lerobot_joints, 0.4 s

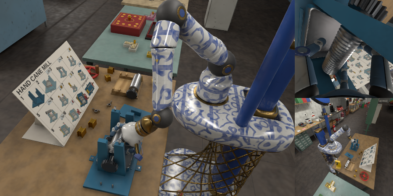R joints -26 46 39 122 -104 58 143, 419 330 93, 64 1 -77, 77 -1 64, 79, tips 0 -59 147, 35 21 146, -36 23 147. Torso joints 574. Base. Camera 247 861 807, 9 -76 -65, -98 -19 8
{"j1.pos": -25.7, "j2.pos": 46.4, "j3.pos": 39.4, "j4.pos": 121.7, "j5.pos": -104.3, "j6.pos": 57.6, "j7.pos": 143.3, "grip.pos": 55, "thumb_x.pos": 0.0, "thumb_y.pos": -58.7, "thumb_z.pos": 147.3, "index_x.pos": 34.6, "index_y.pos": 20.6, "index_z.pos": 146.4, "middle_x.pos": -36.5, "middle_y.pos": 23.0, "middle_z.pos": 147.1, "t1.pos": 574.1, "forward.pos": 0.0, "left.pos": 0.0, "turn_left.pos": 0.0}

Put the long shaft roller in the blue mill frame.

{"j1.pos": -22.9, "j2.pos": 36.9, "j3.pos": 44.7, "j4.pos": 124.5, "j5.pos": -94.3, "j6.pos": 55.2, "j7.pos": 137.0, "grip.pos": 54, "thumb_x.pos": 0.0, "thumb_y.pos": -57.6, "thumb_z.pos": 147.3, "index_x.pos": 32.4, "index_y.pos": 16.5, "index_z.pos": 145.9, "middle_x.pos": -36.6, "middle_y.pos": 22.7, "middle_z.pos": 147.0, "t1.pos": 574.2, "forward.pos": -0.1, "left.pos": 0.0, "turn_left.pos": 0.0}
